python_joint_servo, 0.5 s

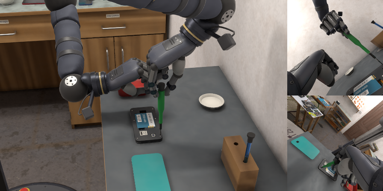R joints 75 15 -104 55 107 -103 -159, 501 -151 1021, -6 5 -100, -95 -31 5, 1, tips 14 38 124, 15 62 125, 7 45 62, -10 43 56, -21 40 52. L joints 21 -2 -84 60 -76 -89 106, 490 -36 961, 83 26 -49, -51 2 -86, 0, tips 21 -44 81, 17 -48 124, 6 -44 74, -10 -40 66, -23 -38 60. Torso joints 920. Base. Camera 509 -868 1489, -6 83 -56, 100 7 -1
right.servo_j([1.312, 0.257, -1.818, 0.951, 1.861, -1.791, -2.780])
right.gripper.move(0.001)
right.move_thumb(0.014, 0.038, 0.124)
right.move_index(0.015, 0.062, 0.125)
right.move_middle(0.007, 0.045, 0.062)
right.move_ring(-0.010, 0.043, 0.056)
right.move_little(-0.021, 0.040, 0.052)
left.servo_j([0.360, -0.035, -1.465, 1.048, -1.328, -1.546, 1.847])
left.gripper.move(0.000)
left.move_thumb(0.021, -0.044, 0.081)
left.move_index(0.017, -0.048, 0.124)
left.move_middle(0.006, -0.044, 0.074)
left.move_ring(-0.010, -0.040, 0.066)
left.move_little(-0.023, -0.038, 0.060)
torso.move(0.920)
base.move(0.000, 0.000, 0.000)

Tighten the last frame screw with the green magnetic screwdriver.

right.servo_j([1.313, 0.256, -1.827, 0.952, 1.867, -1.784, -2.780])
right.gripper.move(0.000)
right.move_thumb(0.017, 0.056, 0.117)
right.move_index(0.018, 0.043, 0.118)
right.move_middle(0.007, 0.044, 0.063)
right.move_ring(-0.010, 0.042, 0.057)
right.move_little(-0.020, 0.040, 0.053)
left.servo_j([0.360, -0.035, -1.465, 1.046, -1.328, -1.546, 1.849])
left.move_index(0.017, -0.048, 0.125)
left.move_middle(0.006, -0.044, 0.075)
